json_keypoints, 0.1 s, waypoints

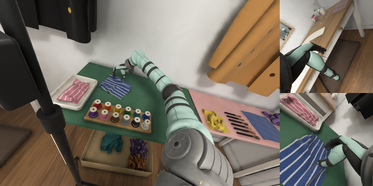R 612 -558 72, -1 1 -100, 97 26 -1, 46, tips 13 10 104, 18 69 105, 3 68 105. L 666 220 168, 0 0 -100, -99 -16 0, 81, tips 13 10 103, 18 -89 104, 3 -89 105. Base. Head -55 30. Camera 213 -75 498, 31 -71 -63, -78 -57 26
{"right": {"points": [612.5, -558.3, 191.6, 579.7, -566.0, 71.9, 643.4, -549.1, 71.4], "thumb": [12.8, 10.0, 104.4], "index": [17.9, 68.5, 105.2], "middle": [3.3, 68.5, 105.1]}, "left": {"points": [666.5, 220.2, 288.1, 616.7, 211.8, 168.2, 716.0, 228.1, 168.0], "thumb": [12.7, 10.3, 103.3], "index": [17.8, -89.0, 104.3], "middle": [3.4, -89.5, 105.3]}, "base": [0.0, 0.0, 0.000], "head": [-0.961, 0.522]}

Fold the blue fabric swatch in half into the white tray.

{"right": {"points": [612.5, -557.9, 183.8, 579.8, -565.2, 64.0, 643.3, -549.4, 63.6], "thumb": [12.7, 10.3, 104.4], "index": [17.9, 69.2, 105.2], "middle": [3.3, 68.2, 105.1]}, "left": {"points": [666.0, 220.7, 288.4, 616.5, 211.6, 168.5, 715.5, 229.1, 168.4]}, "base": [-0.1, 0.1, 0.000], "head": [-0.955, 0.523]}
